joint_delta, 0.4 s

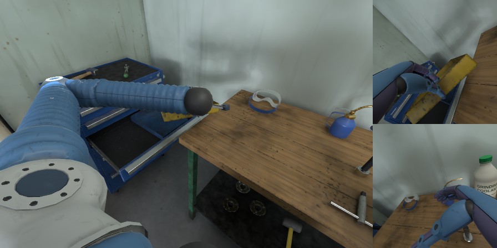R joints 52 42 -37 109 -115 54 -101, 766 -98 1124, 4 89 -45, 99 -9 -9, 116, tips 15 -27 139, 23 111 142, 6 111 142, -11 111 137. L joints 66 75 -69 141 25 -112 102, 541 442 1031, 27 27 -92, -58 -72 -38, 5, tips 16 -32 144, 24 -52 143, 6 -51 142, -10 -52 139. Torso joints 390. Head 41 37. Camera 71 59 1449, 58 52 -62, 66 -75 -2

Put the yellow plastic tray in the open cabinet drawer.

R500500500499501500499500 L428581486490491518596495t502479498i497513493m500506497r501505497
